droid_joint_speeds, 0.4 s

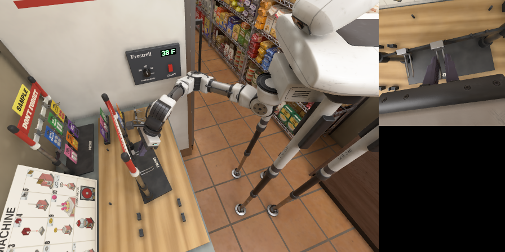R joints 34 84 -73 112 68 -85 43, 767 216 1038, 45 28 -85, 52 -85 0, 14. Torso joints 666. Base. Camera 529 583 1683, 5 -62 -78, -100 -6 -1

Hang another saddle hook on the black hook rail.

[-0.03, -0.02, -0.03, -0.04, -0.05, 0.04, -0.01, 1.00, 0.000, 0.000, 0.000, 0.000]
